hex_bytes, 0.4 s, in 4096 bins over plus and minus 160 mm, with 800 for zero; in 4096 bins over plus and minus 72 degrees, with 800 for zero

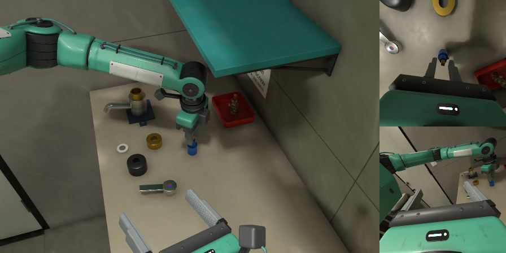R -49 442 254, -58 7 81, 78 33 54, 110. L -2 700 641, -1 100 0, 43 0 90, 30. Base. Camera 773, -1 72 70, 100 1 0

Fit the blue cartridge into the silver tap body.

8008008008008008000007FB7FA805800800800FF0800800800
